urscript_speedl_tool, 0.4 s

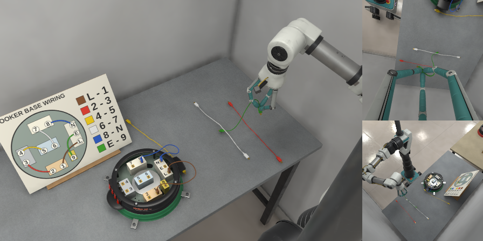R 283 855 786, -2 99 16, -27 -16 95, 4, tips 0 -8 200, 7 4 199, -7 4 199. Base. Camera 1127, 1 77 64, 100 -1 0

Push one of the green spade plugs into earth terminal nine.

speedl(in_tool([-0.022, 0.014, -0.053, 0.12, -0.01, 0.00]), a=5)
rq_move(255)
set_thumb([0.000, 0.000, 0.000])
set_index([0.000, 0.000, 0.000])
set_middle([0.000, 0.000, 0.000])
set_base([0.000, 0.000, 0.000])
